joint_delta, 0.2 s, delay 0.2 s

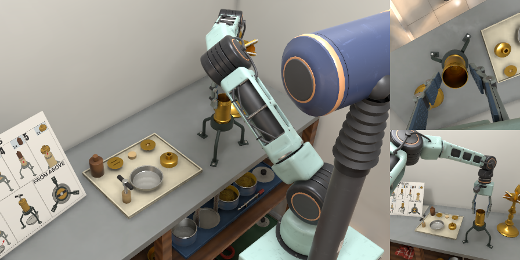R joints -7 53 -58 76 45 75 136, 563 -248 214, 0 1 -100, 14 99 1, 66. Torso joints 410. Base. Camera -318 709 1145, 56 -53 -64, -67 -74 2

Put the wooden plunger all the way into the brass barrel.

R490465480468479546485500 B500500500
